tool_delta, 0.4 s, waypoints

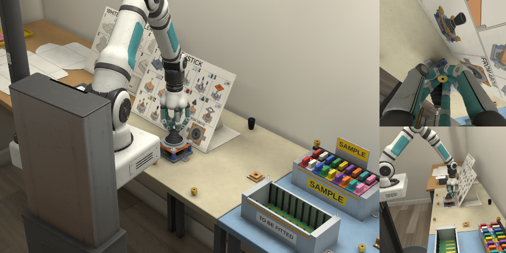R -51 1160 1905, 0 100 -10, 71 -7 -70, 14, tips 0 -15 145, 9 -11 144, 12 9 145, -1 16 146, -15 1 146. Base. Camera 2034, 0 52 86, 100 0 0

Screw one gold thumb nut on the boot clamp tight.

R499500498500500501499t500499500i500499500m501500500r500501500l500500500 B500500500
